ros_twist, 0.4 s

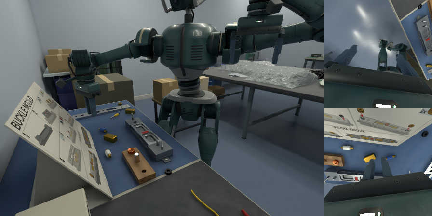R 448 -298 934, -1 1 -100, -34 -94 0, 19. L 330 271 1130, 0 1 -100, 0 -100 -1, 110. Base. Camera 946 191 1188, -87 -33 -36, -34 94 -3

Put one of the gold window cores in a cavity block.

right_twist: {linear: {x: 0.000, y: 0.000, z: 0.000}, angular: {x: 0.00, y: 0.00, z: 0.00}}
right_gripper: {position: 0.019}
left_twist: {linear: {x: 0.000, y: 0.000, z: 0.000}, angular: {x: 0.00, y: 0.00, z: 0.00}}
left_gripper: {position: 0.110}
cmd_vel: {linear: {x: 0.047, y: 0.074}, angular: {z: -0.560}}
